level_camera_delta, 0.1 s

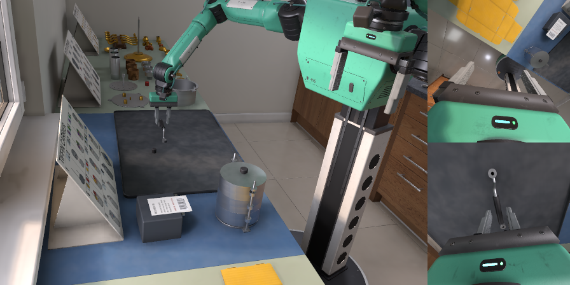R -146 681 1485, 0 100 0, -97 0 -25, 34. L 294 217 669, 0 100 0, -60 -1 80, 110. Base. Camera 1504, 5 46 89, 99 -10 0

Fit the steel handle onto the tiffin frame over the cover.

R500514500500500500500 L500500500 B500500500
